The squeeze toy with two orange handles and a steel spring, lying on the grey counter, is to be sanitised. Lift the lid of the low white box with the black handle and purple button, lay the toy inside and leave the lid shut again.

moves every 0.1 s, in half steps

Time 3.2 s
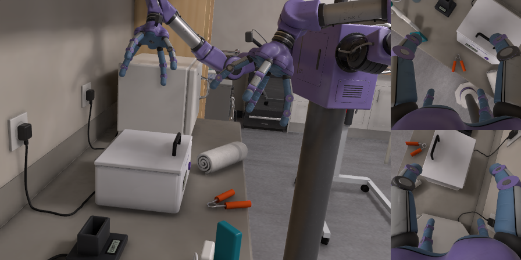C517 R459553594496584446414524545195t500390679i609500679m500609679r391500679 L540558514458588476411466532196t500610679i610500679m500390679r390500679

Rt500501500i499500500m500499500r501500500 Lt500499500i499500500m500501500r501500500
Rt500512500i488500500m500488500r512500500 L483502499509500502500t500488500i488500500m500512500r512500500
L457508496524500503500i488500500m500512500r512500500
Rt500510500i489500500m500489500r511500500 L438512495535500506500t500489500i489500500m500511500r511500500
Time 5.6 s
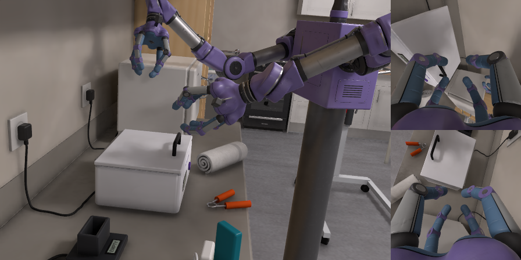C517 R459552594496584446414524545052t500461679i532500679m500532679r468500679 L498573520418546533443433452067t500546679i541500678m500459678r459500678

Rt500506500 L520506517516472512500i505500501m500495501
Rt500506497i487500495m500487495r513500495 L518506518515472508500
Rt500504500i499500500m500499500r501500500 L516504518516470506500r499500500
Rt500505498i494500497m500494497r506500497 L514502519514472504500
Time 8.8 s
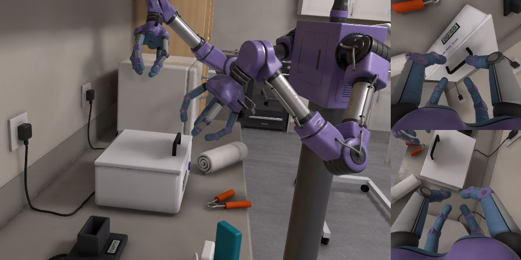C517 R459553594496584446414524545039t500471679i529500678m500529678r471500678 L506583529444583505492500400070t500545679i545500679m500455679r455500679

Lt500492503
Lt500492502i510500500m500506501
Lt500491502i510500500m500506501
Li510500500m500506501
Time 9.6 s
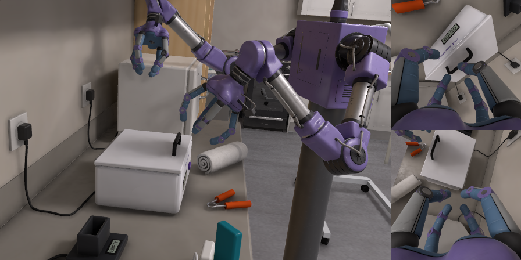C517 R459552594496584446414524545039t500471679i529500678m500529678r471500678 L506583529444583505492500400029t500517680i564500679m500469682r453500679

Lm500506500
Lt500499499m500507500
Lm500507500
Lm500509498
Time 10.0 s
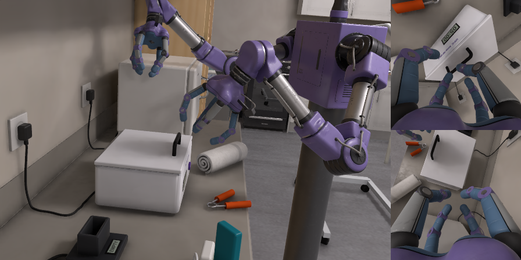C517 R459553594496584446414524545039t500471679i529500678m500529678r471500678 L506583529444583505492500400019t500515679i564500679m500477682r453500679

L498502501m500510497
L492516500500500506500
L483532499502500514500
L475542499503502518500
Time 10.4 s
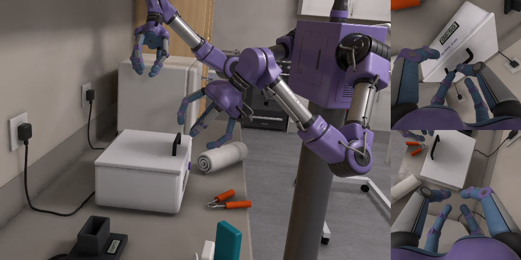C517 R459552594496584446414524545039t500471679i529500678m500529678r471500678 L503587529440579505492500400010t500515679i564500679m500485679r453500679

L470544498501502516500
L467542501500500515500
L467538501501500510500
L468534503500500508500
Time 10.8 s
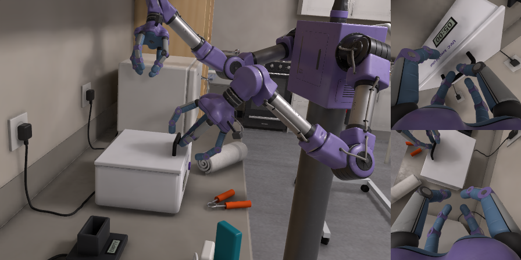C517 R459552594496584446414524545039t500471679i529500678m500529678r471500678 L496595529433574507491500400010t500515679i564500679m500485679r453500679

L474528503500500508500
L486516502
hold
L498500501
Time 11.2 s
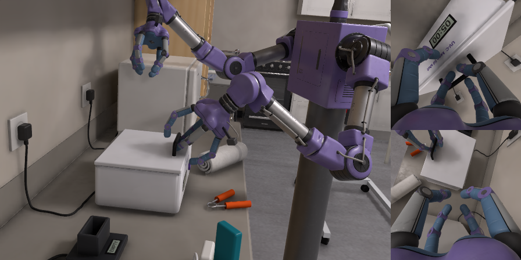C517 R459553594496584446414524545039t500471679i529500678m500529678r471500678 L493598529431572507491500400010t500515679i564500679m500485679r453500679

hold
Lr507500501
Lr506500501
Lr506500501
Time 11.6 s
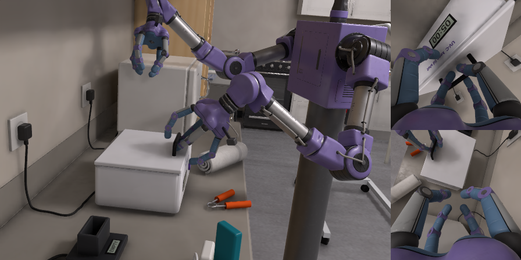C517 R459552594496584446414524545039t500471679i529500678m500529678r471500678 L493598529431572507491500400010t500515679i564500679m500485679r457500680

Lr506500501
Lr506500501
Lr506500501
Lr506500501
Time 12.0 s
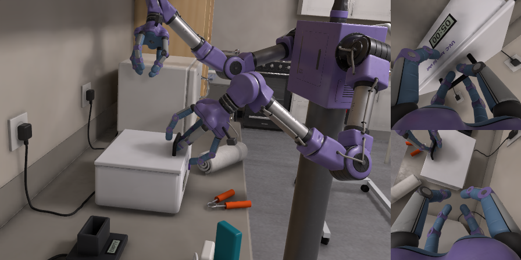C517 R459552594496584446414524545039t500471679i529500678m500529678r471500678 L493598529431572507491500400010t500515679i564500679m500485679r464500681

Lr506500501
Lr506500500
Lr507500500
Lr508500499
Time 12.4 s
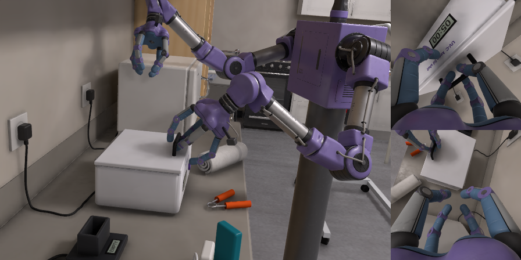C517 R459552594496584446414524545039t500471679i529500678m500529678r471500678 L493598529431572507491500400010t500515679i564500679m500485679r471500682

Lr508500499
Lr510500497
Lr508500497
Lr511500496
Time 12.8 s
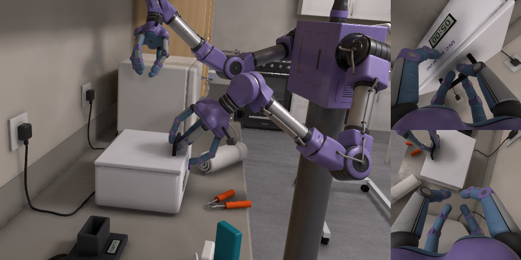C517 R459553594496584446414524545039t500471679i529500678m500529678r471500678 L493598530431572507491500400010t500515679i564500679m500485679r477500681

Lr511500496
Lr511500496
Lr512500495
Lr514500493
L500496500501498502500r514499493
L487462500501498516500
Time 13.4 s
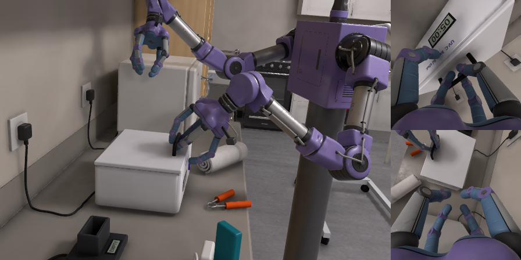C517 R459553594496584446414524545039t500471679i529500678m500529678r471500678 L493598530431572506491500400010t500515679i564500679m501485679r480500680

L477428500502500529500r513499493
L480434502m496500500
L486458502501500504500t500502501i485500499m495500499r511501494
L495472504499500488500t500503502i483500500m494500499r511502494
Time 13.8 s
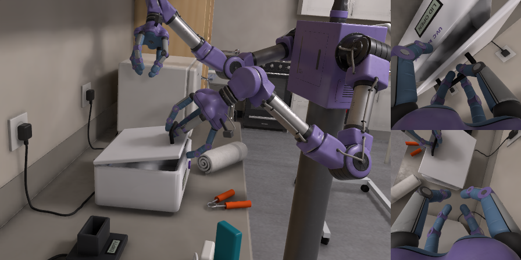C517 R459553594496584446414524545039t500471679i529500678m500529678r471500678 L489588529424565507491500400009t500514678i583500679m501486679r481499680

L499476502498500480500m494499499r511502494
L498488501498500486500t500502502r511502494
hold
hold
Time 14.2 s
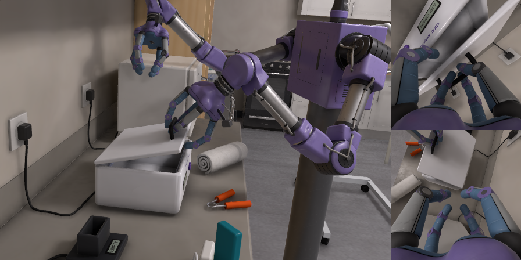C517 R459553594496584446414524545039t500471679i529500678m500529678r471500678 L489586530431572506491500400010t500517681i566500679m500487677r481501680

Lt500497497m501498502r503499498
L500496500t500495495m501499502r504498497
L490478501501498496500t500495495m501500502
L476456503500500492500t500496496m499500502r506498496
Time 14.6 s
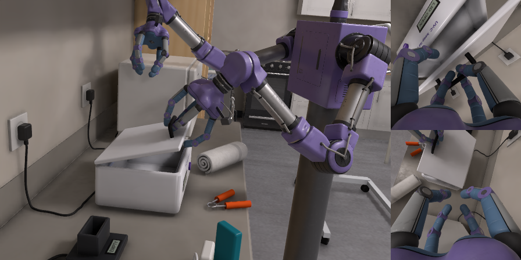C517 R459553594496584446414524545039t500471679i529500678m500529678r471500678 L487583530432573506491500400007t500513676i566500679m502486679r481499679

L460434506499500488500t500498499m497499502r507499496
L446426508498500486500t500501502m495498501r508500496
L434424509498498486500
L428428509499498488500t500504504m498499499r501501500
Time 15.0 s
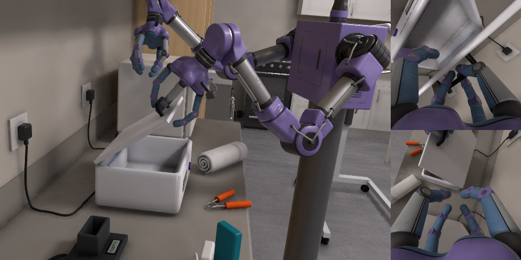C517 R459553594496584446414524545039t500471679i529500678m500529678r471500678 L476569531440580506491501400007t500513678i566500679m501486679r482500679

L421438507497498490500t500505504m498496500r501501500
L421450507498500492500t500506505m497494501r502501500
L435464507498500494500t500504503m496493501r504501499
L454478505t500501500m495494501r505501498
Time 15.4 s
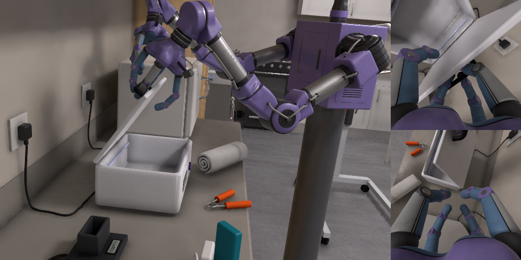C517 R459553594496584446414524545039t500471679i529500678m500529678r471500678 L461559532445583506490501400015t500519682i566500679m500484678r481500680

L474488505498498501500t500497496m495495502r507502496
hold
hold
Lt500498500m500502501r501499499
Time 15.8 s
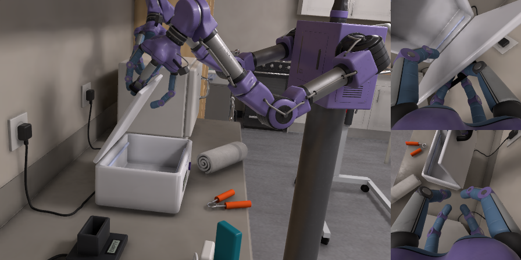C517 R459553594496584446414524545039t500471679i529500678m500529678r471500678 L459559532445583505491500400012t500516679i566500679m500484678r482501680

Lt500497500i489500500m500504500r494500500
Lt500496500m500505499r494500500
Li490500500m498504499r494500500
Li490500500m497503499r494500500
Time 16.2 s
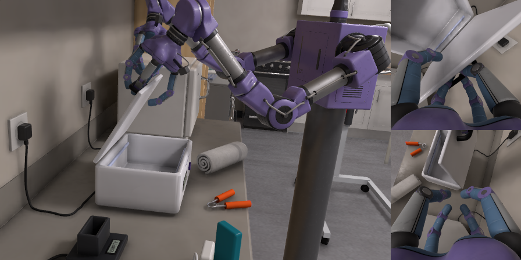C517 R459552594496584446414524545039t500471679i529500678m500529678r471500678 L459558533444583505491500400006t500513679i555500679m501488679r476501680

Lt500499499i491500500m496500500r494500500
Lt500502499m496498500r494500500
Lt500504498m496496500r494500499
Lt500503500m496494501r494500500
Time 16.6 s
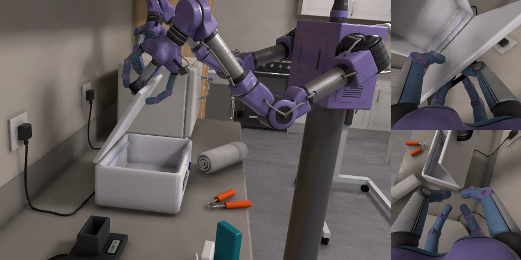C517 R459553594496584446414524545039t500471679i529500678m500529678r471500678 L459558532444583505491500400009t500515678i547500679m499487678r469501679

Lt500501501m497493501r494500500
Lm498493502r492500501
Lm500494502r492500500
Lm501496503r491500500
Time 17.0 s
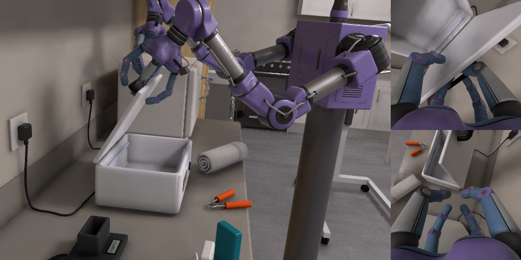C517 R459552594496584446414524545039t500471679i529500678m500529678r471500678 L459558532444583505491500400014t500515679i547500679m499482679r460501680

Lm502502501r491500501
L500498500t500511500i483500499m501490499r510499499
L500482500t500525501i495500500m500475497r501499499
L501462498t500529501i502500500m499468497r497500499
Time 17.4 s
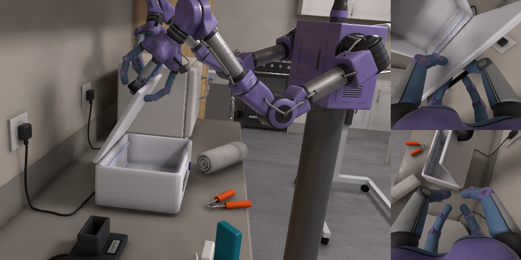C517 R459553594496584446414524545039t500471679i529500678m500529678r471500678 L459556532444583505491500400037t500529679i542500680m501472677r461500679

L500450500501500504500t500521500i507500499m499465498
L496452499501500510500t500518500i506500499m499473498
L475456499502500520500t500513500i502500500m500493501
L451458504503500530500t500505500m500506503
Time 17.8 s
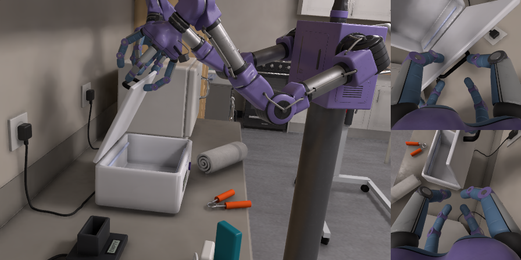C517 R459552594496584446414524545039t500471679i529500678m500529678r471500678 L456546533436577506491501400088t500551679i551499680m500443677r454500679

L429460506501500533500t500498500i495501499m500511503
L417466508503500530500t500496500i494501498
L423476506503498524500t500497500i493501498
L443486504501498516500
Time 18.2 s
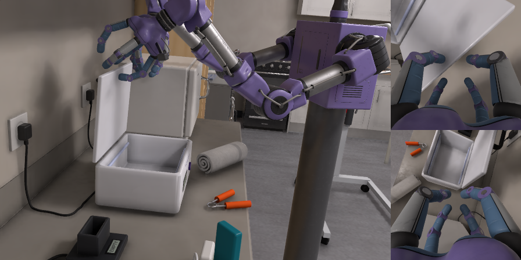C517 R459553594496584446414524545039t500471679i529500678m500529678r471500678 L439539534423564507491501400075t500547679i548500679m500453679r453500679

L486484502i495500499
L527478498499500504500
L548472494i499500500
L546476495i502500500
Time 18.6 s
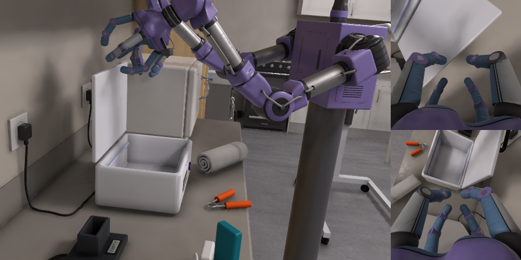C517 R459552594496584446414524545039t500471679i529500678m500529678r471500678 L444534534421561507491500400074t500547679i544500678m500453679r453500679

L529486498
Li502500501
hold
hold
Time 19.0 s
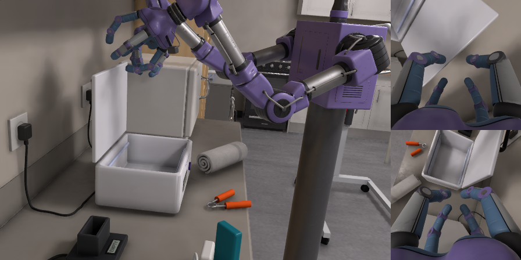C517 R459553594496584446414524545039t500471679i529500678m500529678r471500678 L447533533422562507491500400074t500547679i547500679m500453679r453500679

Lt500515500i494500501m500490500r507500501
Lt500516500i494500501r506500501
Lt500515500i494500501m500490500r506500501
Li494500501m500490500r506500501
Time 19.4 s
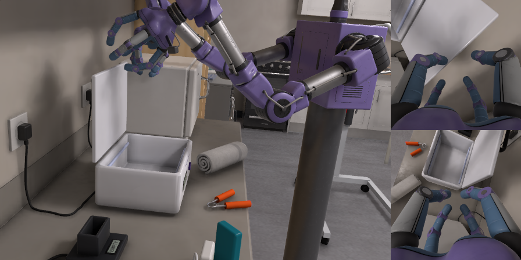C517 R459553594496584446414524545039t500471679i529500678m500529678r471500678 L447533533422562507491500400100t500563679i541500680m500443679r459500680

Li494500501m500491500r506500501
Li494500501r506500501
Li494500501r506500501
Li494500501r506500501
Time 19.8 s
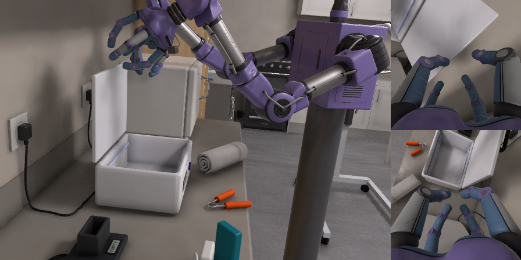C517 R459553594496584446414524545039t500471679i529500678m500529678r471500678 L447533533422562507491500400109t500564679i534500682m500436679r466500682

Li494500500r506500500
Li494500500r506500500
Li494500500r506500500
Li494500500r506500500
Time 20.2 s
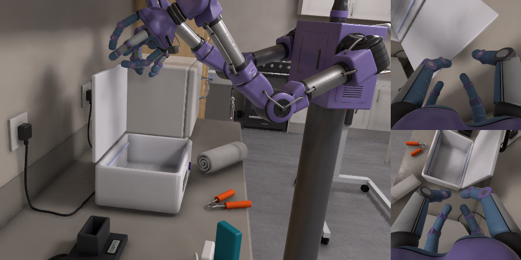C517 R459552594496584446414524545039t500471679i529500678m500529678r471500678 L447533533422562507491500400109t500564679i528500682m500436679r473500682

L504500499i494500500r506500500
L522504498501496498500i494500500r506500500
L544510495503492495500i494500500r506500500
L567522495502488493500i493500499r507500499
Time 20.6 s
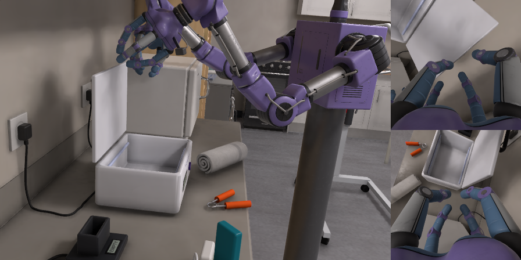C517 R459553594496584446414524545039t500471679i529500678m500529678r471500678 L453535533423563505495501400109t500565679i521500682m500436679r479500683

L581536491501484489500i492500498r509500497
L584554488502482487500i490500497r510500496
L579564485504482486500
L575572486504484486500
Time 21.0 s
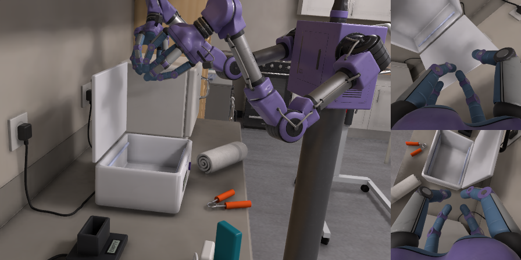C517 R459552594496584446414524545039t500471679i529500678m500529678r471500678 L471546530428569496508503400110t500565679i511500680m500436679r489500679

L575574484502484487500
L575574486502484487500
L575574484504484486500
L575574484504484486500
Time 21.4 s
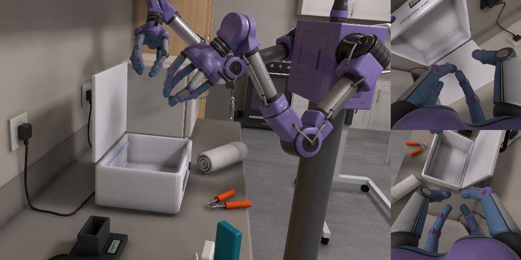C517 R459552594496584446414524545039t500471679i529500678m500529678r471500678 L487562527434575489520504402110t500565679i510500679m500436679r490500679

L575574484502484487500
L575574484502484487500
L575574486504484486500
L575574484504484486500
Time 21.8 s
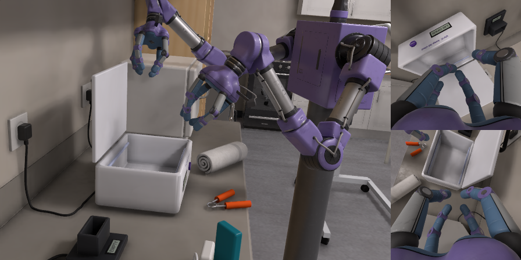C517 R459553594496584446414524545039t500471679i529500678m500529678r471500678 L503577524442580484532504405110t500565679i510500679m500436679r490500679

L575574484504484486500
L575576484502484487500
L575574484502484487500
L575574484503484489500
